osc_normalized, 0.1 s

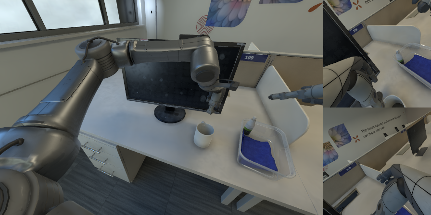R 568 -220 320, 72 48 -50, 54 -84 -3, 104, tips 9 -10 133, 25 112 135, 7 113 135, -11 113 131. L 585 -34 189, -5 -11 -99, -94 34 1, 14, tips 16 -29 122, 18 -73 123, 7 -47 80, -11 -43 71. Camera 136 30 507, 74 29 -61, 36 -93 0

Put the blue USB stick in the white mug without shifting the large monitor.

[0.000, 0.000, 0.000, 0.000, 0.000, 0.000, -1.00, 0.000, 0.000, 0.000, 0.000, 0.000, 0.000, 0.000, 0.000, 0.000, 0.000, 0.000, 0.000, 0.000, 0.000, 0.000, 0.000, 0.000, 0.000, 0.73, 0.000, 0.000, 0.000, 0.000, 0.000, 0.000, 0.000, 0.000, 0.000, 0.000, 0.000, 0.000]
